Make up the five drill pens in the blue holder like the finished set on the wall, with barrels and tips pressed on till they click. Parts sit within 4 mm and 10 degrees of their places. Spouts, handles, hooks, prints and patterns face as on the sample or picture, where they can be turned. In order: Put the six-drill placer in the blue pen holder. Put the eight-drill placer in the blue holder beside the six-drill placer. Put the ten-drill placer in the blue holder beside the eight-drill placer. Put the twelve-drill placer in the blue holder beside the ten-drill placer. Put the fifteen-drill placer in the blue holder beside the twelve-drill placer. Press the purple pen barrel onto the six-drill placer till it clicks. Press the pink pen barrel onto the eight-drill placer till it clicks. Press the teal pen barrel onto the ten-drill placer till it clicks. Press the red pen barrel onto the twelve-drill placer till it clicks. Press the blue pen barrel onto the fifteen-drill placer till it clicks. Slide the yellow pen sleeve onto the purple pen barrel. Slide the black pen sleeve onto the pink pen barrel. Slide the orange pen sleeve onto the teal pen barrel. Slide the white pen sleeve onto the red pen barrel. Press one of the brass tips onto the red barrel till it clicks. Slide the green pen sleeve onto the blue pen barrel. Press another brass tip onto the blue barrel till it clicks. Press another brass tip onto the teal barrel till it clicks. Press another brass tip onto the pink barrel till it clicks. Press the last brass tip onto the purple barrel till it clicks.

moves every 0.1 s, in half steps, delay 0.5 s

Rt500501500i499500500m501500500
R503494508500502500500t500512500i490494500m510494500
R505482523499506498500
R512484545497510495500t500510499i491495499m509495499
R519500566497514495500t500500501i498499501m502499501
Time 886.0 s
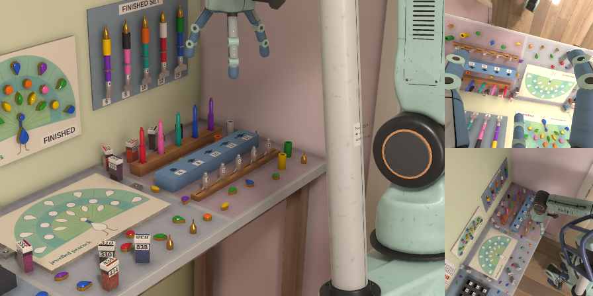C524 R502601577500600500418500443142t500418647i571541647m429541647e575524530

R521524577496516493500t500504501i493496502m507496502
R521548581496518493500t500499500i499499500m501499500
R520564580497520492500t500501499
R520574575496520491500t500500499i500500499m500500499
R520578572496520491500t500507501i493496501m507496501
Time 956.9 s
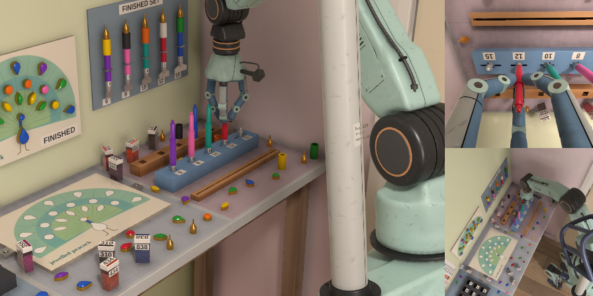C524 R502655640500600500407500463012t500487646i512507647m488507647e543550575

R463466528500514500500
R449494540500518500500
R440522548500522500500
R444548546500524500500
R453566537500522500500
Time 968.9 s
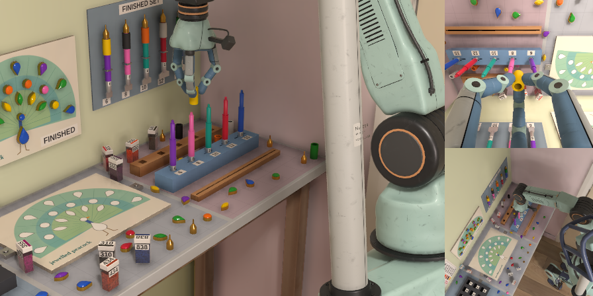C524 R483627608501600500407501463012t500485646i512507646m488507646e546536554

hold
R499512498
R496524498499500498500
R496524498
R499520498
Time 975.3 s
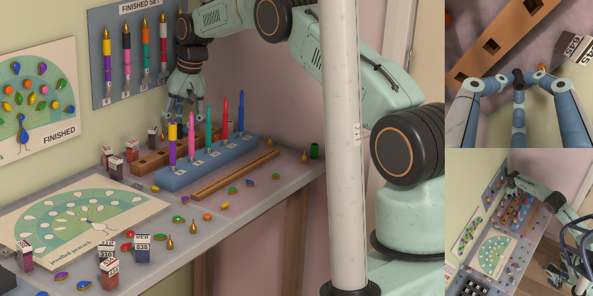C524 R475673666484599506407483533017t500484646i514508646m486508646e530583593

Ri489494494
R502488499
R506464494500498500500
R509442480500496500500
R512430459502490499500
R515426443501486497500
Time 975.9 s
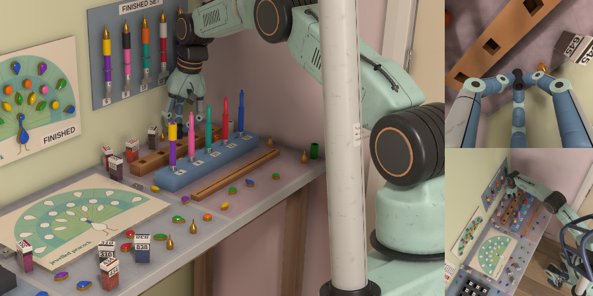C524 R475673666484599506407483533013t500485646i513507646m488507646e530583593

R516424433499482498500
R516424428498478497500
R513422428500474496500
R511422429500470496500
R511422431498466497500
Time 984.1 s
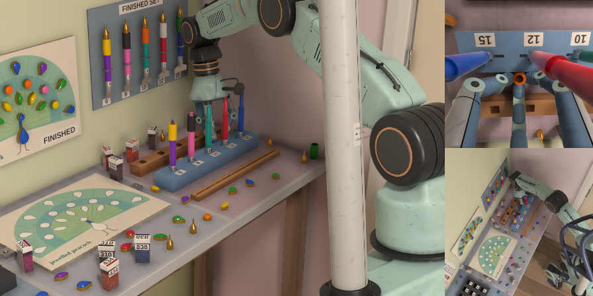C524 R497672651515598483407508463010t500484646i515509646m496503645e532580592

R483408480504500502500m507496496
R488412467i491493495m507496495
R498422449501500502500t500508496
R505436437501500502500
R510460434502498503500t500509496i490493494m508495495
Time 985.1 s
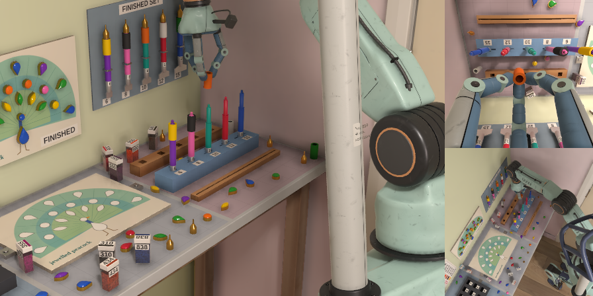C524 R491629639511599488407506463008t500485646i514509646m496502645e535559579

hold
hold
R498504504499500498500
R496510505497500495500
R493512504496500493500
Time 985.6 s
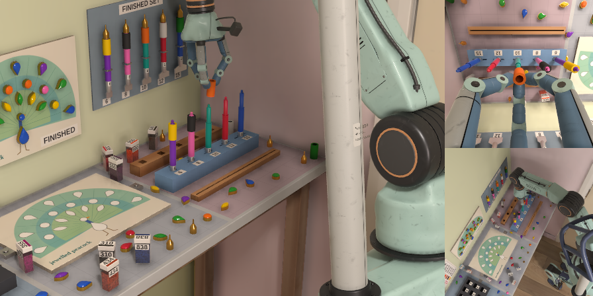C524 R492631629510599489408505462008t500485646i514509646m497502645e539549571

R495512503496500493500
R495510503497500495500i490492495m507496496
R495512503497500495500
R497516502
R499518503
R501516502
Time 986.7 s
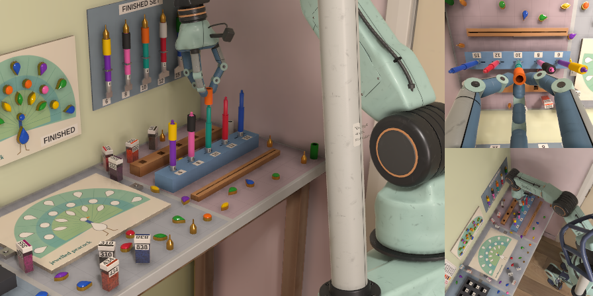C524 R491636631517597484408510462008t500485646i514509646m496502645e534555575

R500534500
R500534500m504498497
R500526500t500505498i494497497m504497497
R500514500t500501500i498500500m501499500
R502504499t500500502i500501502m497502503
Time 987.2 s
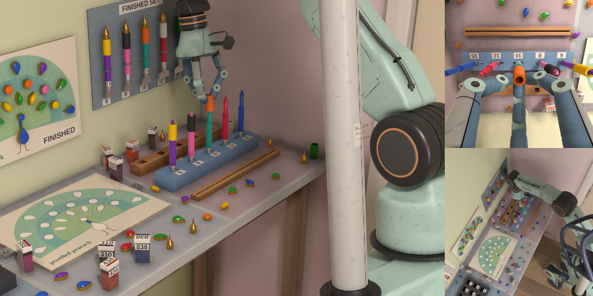C524 R491641631517597484408510462007t500485646i514508646m497502645e534556576

R500496500t500501502i500500502
Rt500503501i498499501
R500498500t500505500i497498500
Rt500506500i496497500m500500501
Rt500506500i496497500
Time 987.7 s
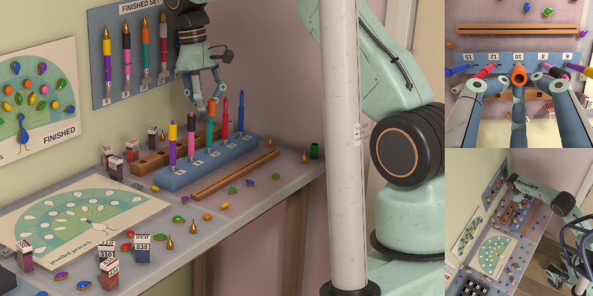C524 R491648631517597484408510462001t500488645i510506644m499500643e533558577

Rt500496499i503501500m491504500
Rt500487498i509505499m485507499
Ri510505499
hold
hold
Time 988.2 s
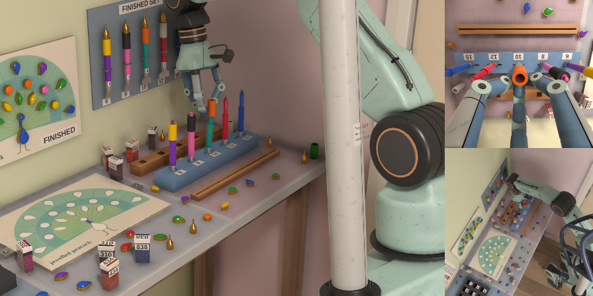C524 R491647631517597484408510462002t500490648i510506647m496503646e533558577

hold
R500496500
R501474502502502499500
R503452505503502501500
R511446524509504503500
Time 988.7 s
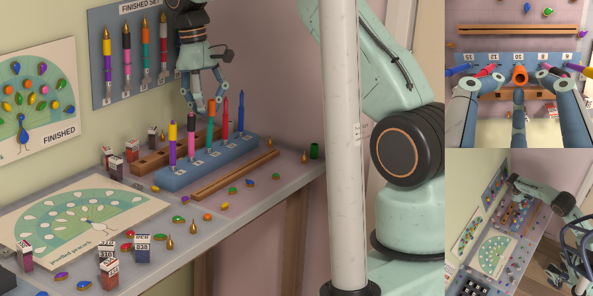C524 R491647631517597484408510462025t500479646i518510646m483510646e533558577

R522454545516506506500
R534476571521508510500
R542498587522510512500
R544522591522510512500
R539542587521510510500
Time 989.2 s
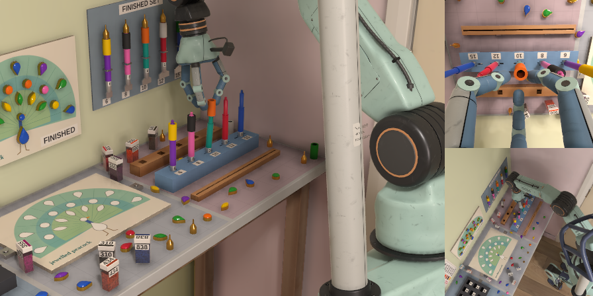C524 R491642631517598485408510463028t500478646i519511647m481511646e534556576

R530562580521510510500
R523578573521508510500
R516588561518508510500
R509592547515506509500
R504578528512504507500
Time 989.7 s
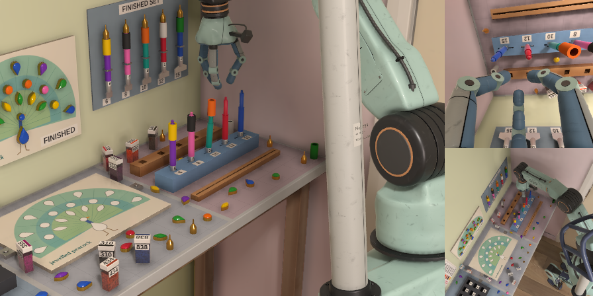C524 R500638651507600502404507472028t500478646i519511647m481511646e541554578

R500558512510504505500
R499532503
hold
hold
hold
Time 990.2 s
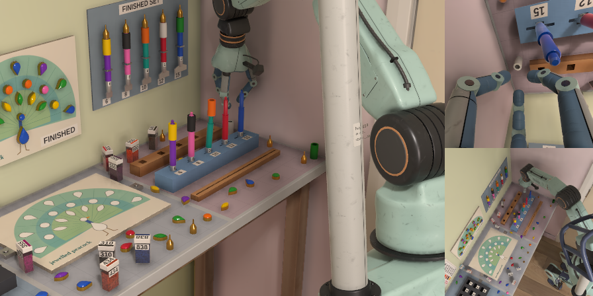C524 R506658670499598518402502481028t500478646i519511647m481511646e543562587

R498514501
R498528501
R499532503
R498526501
R500514500
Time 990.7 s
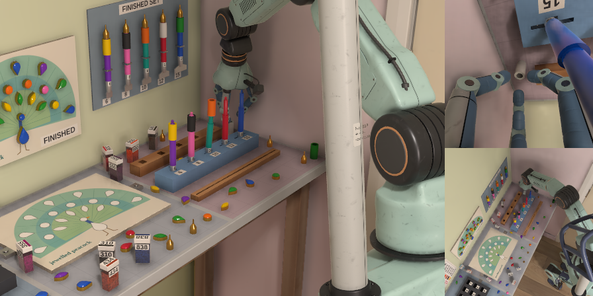C524 R506666672497597523402501483028t500478646i519511647m481511646e542564588

R500504500
hold
hold
Rt500504500i496497500m504498500
hold
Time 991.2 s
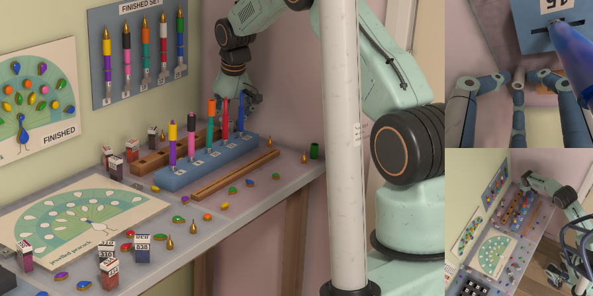C524 R506672672497597523402501482028t500478646i519511647m481511646e541567590

Rt500504500i495498500
Rt500504501i495498500m504498501
Rt500504501i495498500
Rt500505500i495497500m504498500
Rt500501499i499499499m502499499
Rt500505497i494496496m507496496
Rt500508496i490494494m511493494
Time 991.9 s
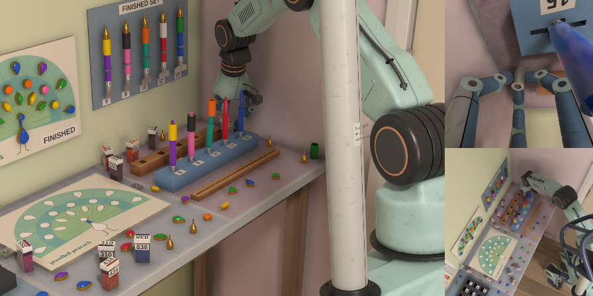C524 R506673672497597523402501483020t500482646i516509647m484509646e541567590

Rt500510495i487493492m513492492
R500488500i488493493m512493493
R502464496
R503438491500498500500i488494494
R504418481497496499500i488495494
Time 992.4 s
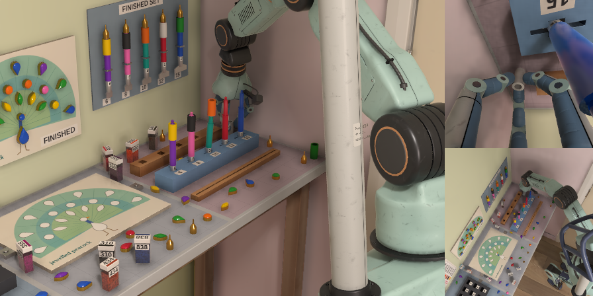C524 R506673672497597523402501483014t500485647i513507647m487508647e541567590

R504410473497494499500
R504410469497494499500
R502412463497492499500
R498414456497490499500
R495422448494490499500
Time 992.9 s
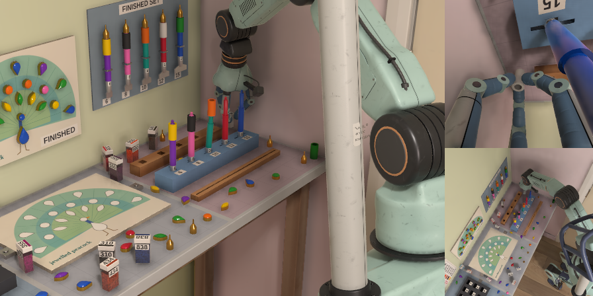C524 R506665671497597523402501482012t500486646i512506646m488507646e542563588

R490430440494490499500
R488448434494488499500
R486472430496488498500
R486492438496490498500
R490510454496492500500
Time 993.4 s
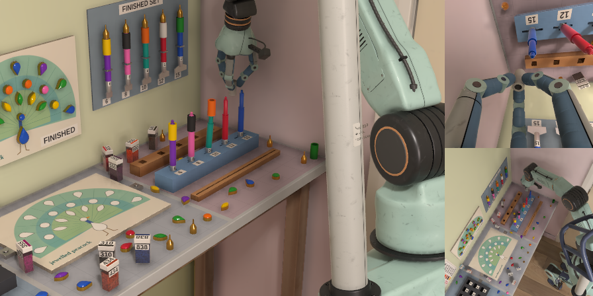C524 R507641662496598521403501475012t500486646i512507646m487507646e547549576

R494516473
hold
hold
hold
R498512501498500497500
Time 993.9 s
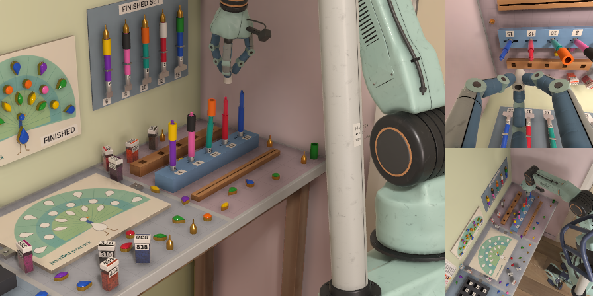C524 R503629644495598517406501465012t500486646i512507646m487507646e550539564

R498522501
R498524501499500498500
R500520500
R500516500
R500516500i487495493m511492493
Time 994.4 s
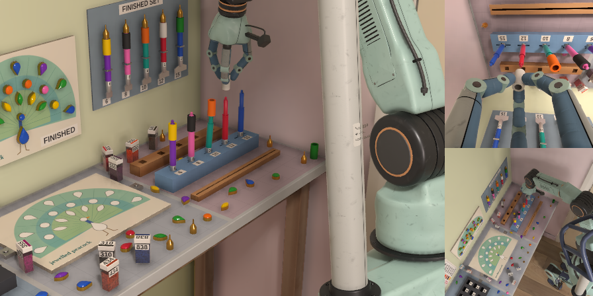C524 R503631640494599515407500463012t500486646i512507646m487507646e551538562

R500518500
R500520500
R502528499
R500534500
R500532500i489495494
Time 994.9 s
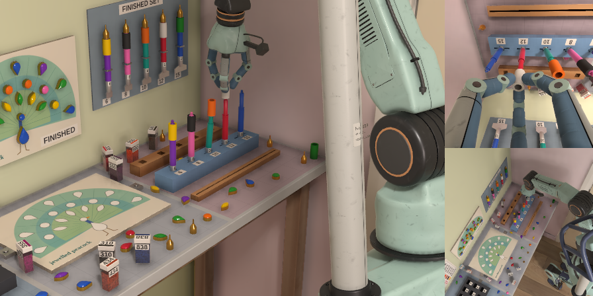C524 R502636640496599514407501463012t500486646i512507646m487507646e549540564

R500530500
R500526500
R500520500
R500508500
R500500500
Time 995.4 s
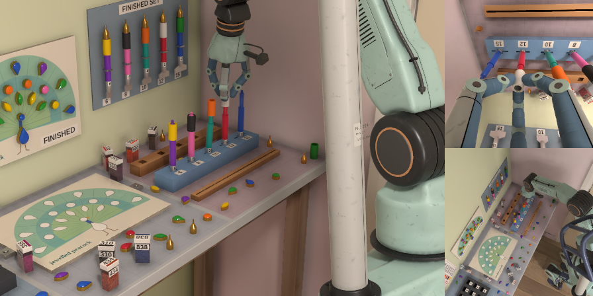C524 R502642640496599514407501463012t500486646i511507645m486507646e548541566

hold
hold
R500500500t500504498i494497497m507497497
R500498500t500499500i499500500m501500500
Rt500498500i502501500m498501500
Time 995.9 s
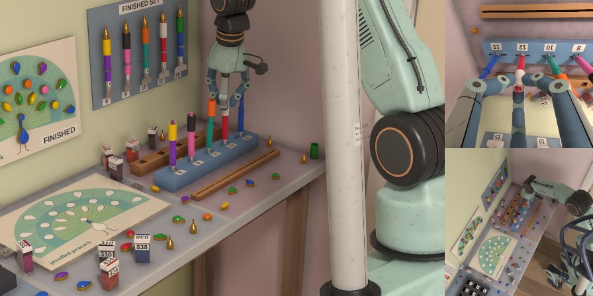C524 R503647640496599514407502463012t500486646i511507645m486507646e547542567

R500494500t500497500i503502500m497501500
R501474502
R507454500499500498500
R526456495497504499500t500499500i502501500m499501500
R545468492496508500500t500498500i502501500
R567496490493510500500i502501500m500501500
R581524489492512498500i502500501
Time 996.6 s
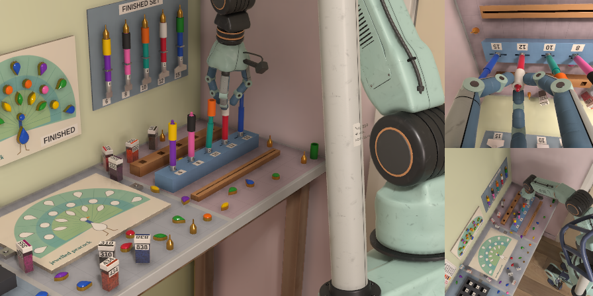C524 R503645640496599514407501463018t500483646i513508646m484508646e547542567

R585546488492512498500
R585560488493512500500
R583568489492514498500
R581572489493514497500t500500501
R575574490493512497500
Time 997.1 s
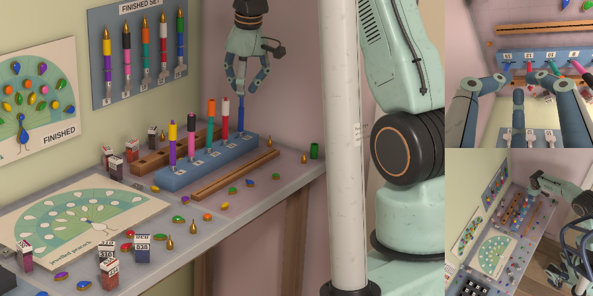C524 R515639639497599511405500469022t500481646i516510646m483509646e553538563

R567574490493512497500
R552560493494510499500
R534544494497508499500
R517524496499504498500
hold
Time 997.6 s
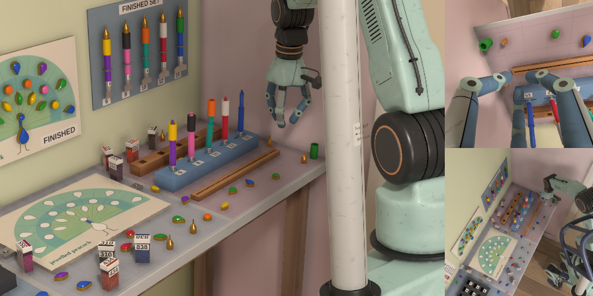C524 R538656635499600504402499481023t500480647i517510647m483509646e558538567

hold
hold
hold
hold
R500512500
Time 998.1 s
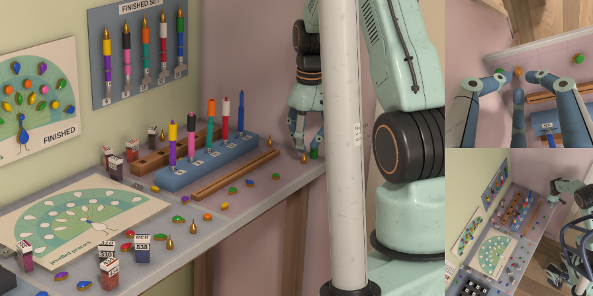C524 R548669633500600500401500488023t500480647i517510647m483509646e560543574

R502522499
R500524500
R500518500
R500510500
hold
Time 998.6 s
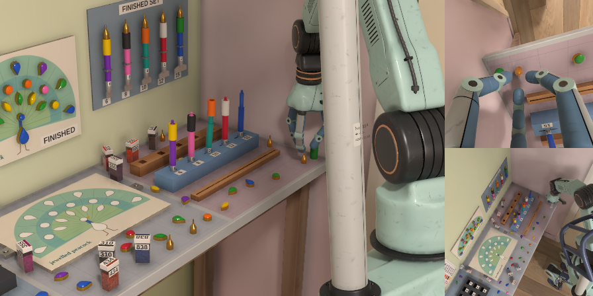C524 R548669633500600500401500488023t500480647i517510647m483509646e560543574

hold
hold
hold
hold
Rt500506500i495497500m504498501
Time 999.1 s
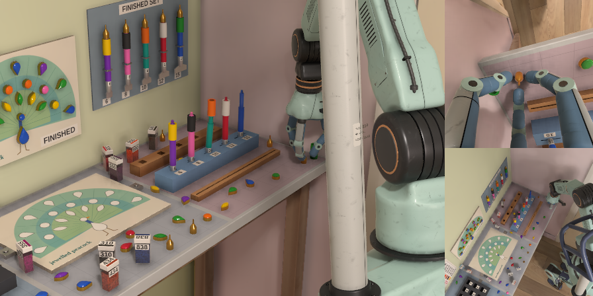C524 R548674633500600500401500488023t500480647i517510647m483509646e559545577

hold
Rt500506500i495497500m504498500
Rt500506500i495497500m506497500
Rt500506500i495497500
Rt500506500i495497500m505497500
Rt500506499i495497499m506497499
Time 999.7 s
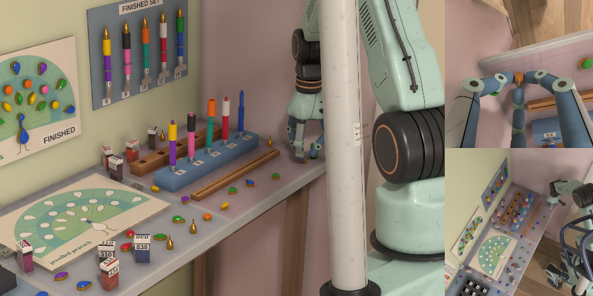C524 R548673633500600500401500488019t500483647i515509647m484509647e559545577

Ri495497499m506497499
Rt500503498i496498497m504498497
Rt500503498i495497497m504497497
R499492498
R496468500500498500500
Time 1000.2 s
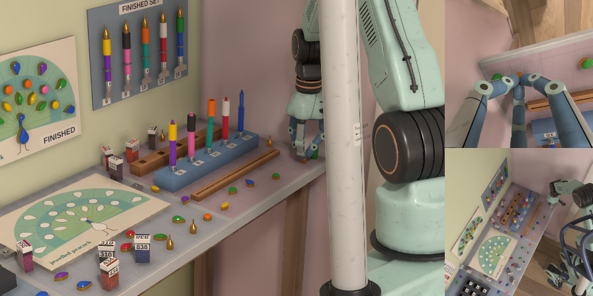C524 R548673633500600500401500488002t500492647i508505647m491505647e559545577

R484444508500496500500
R464428518500492500500
R449422524500490500500
R441418526500488500500
R438416526498488501500
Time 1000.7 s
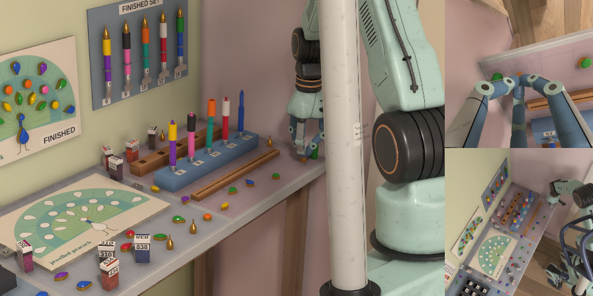C524 R548672633500600500401500488000t500493647i507504647m493504647e559544576

R439416520498488501500t500504498i495497497m505498497
R437418512500488500500i494497497
R429424500500488500500
R420438494500488500500
R410460496500488500500i495497497m504498498
